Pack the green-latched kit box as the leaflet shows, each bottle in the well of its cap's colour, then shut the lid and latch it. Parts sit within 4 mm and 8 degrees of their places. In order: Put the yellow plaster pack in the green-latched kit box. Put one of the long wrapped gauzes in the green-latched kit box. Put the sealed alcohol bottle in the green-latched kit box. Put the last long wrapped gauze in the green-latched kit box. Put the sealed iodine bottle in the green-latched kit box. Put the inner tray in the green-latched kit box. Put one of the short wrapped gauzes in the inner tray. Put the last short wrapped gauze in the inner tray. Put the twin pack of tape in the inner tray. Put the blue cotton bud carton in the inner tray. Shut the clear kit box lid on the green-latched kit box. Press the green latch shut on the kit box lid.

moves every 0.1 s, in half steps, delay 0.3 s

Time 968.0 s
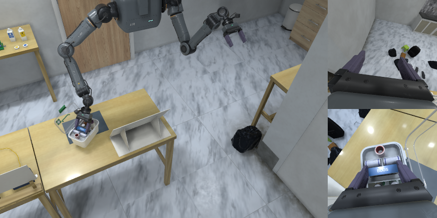C548 R367886549475578442408501540078e350768623 L623740609542550424412500452094e553786663

R500492500
hold
hold
hold
R500502500
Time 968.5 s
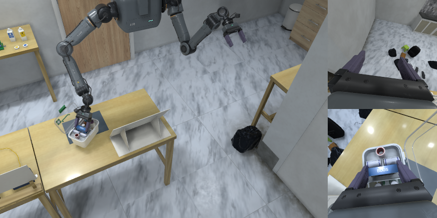C548 R367883549475578442408500540078e349766623 L623740609542550424412500452094e553786663

R500504500502500500500
R500506500
R500508498
R500512500
R500512500
R500510500
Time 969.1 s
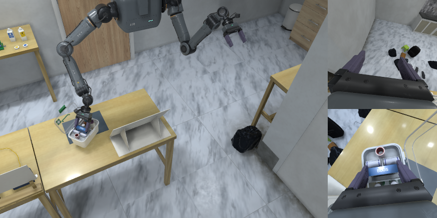C548 R367884549475578443408500540078e350767623 L623740609542550424412500452094e553786663

R502510500
R500510502
R500500502500500500500
hold
hold
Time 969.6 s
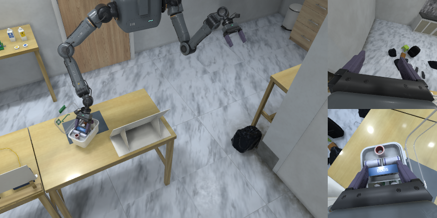C548 R367886548475578442408500540078e351769623 L623740609542550424412500452094e553786663

hold
hold
hold
R500500500502500500510
R500500502502500500509
hold
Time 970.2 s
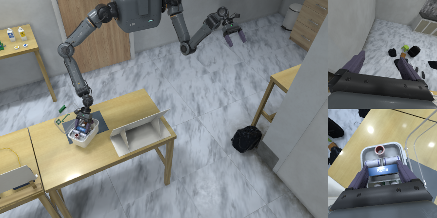C548 R367886549475578442408501540078e350769623 L623740609542550424412500452094e553786663

hold
R500498498
R500484498
R500466502498498500500
R493444512498488500500
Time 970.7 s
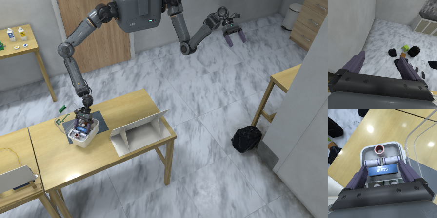C548 R367886549475578443408500540087e350769623 L623740609542550424412500452094e553786663

R489426521498474500491
R485410529498458500500
R484404537496444500500
R482404541496438498500
R480408543496436498500
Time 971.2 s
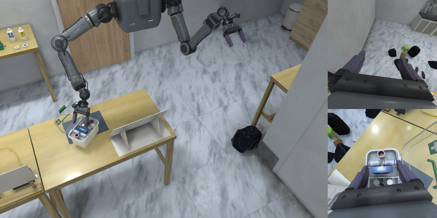C548 R365869553487577438402501522078e339750625 L623739609542550424412500452094e553786663

R478412543494434498500
R472420547494432498500
R459432550494432498500
R445446551496434496500
R426470544496434496500
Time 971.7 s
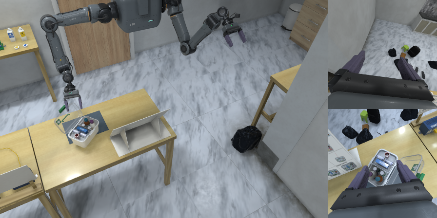C548 R359844565526575439407501462078e333719629 L623740609542550424412500452094e553786663

R410496536494436498500
R415518518496446498500
R428532498498458498500
R453534488498470500500
R473530489498482500500
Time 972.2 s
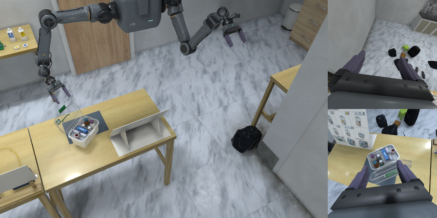C548 R338838575558572462444501417078e333723629 L623740609542550424412500452094e553786663

R486518491498492500500
R496506498
hold
hold
R508514494
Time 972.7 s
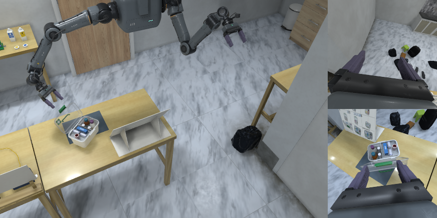C548 R331844573564571471459500409078e334740630 L623739609542550424412500452094e553786663

R519528489
R527538487
R527540487
R523532489
R516522493
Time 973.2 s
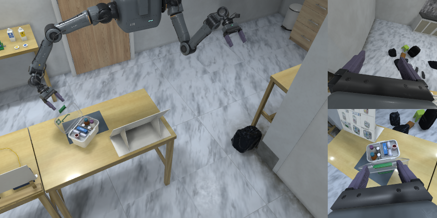C548 R335849571564571470459500409078e335743629 L623740609542550424412500452094e553786663

hold
R502504500
hold
R500500500500500500497
R500500500500500500496
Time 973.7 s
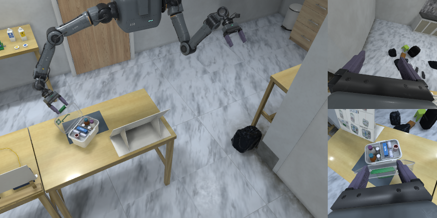C548 R338854570564571470459500409078e336746628 L623740609542550424412500452094e553786663

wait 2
R500500500500500500497
hold
R500500500500500500497
hold
R500500500500500500497
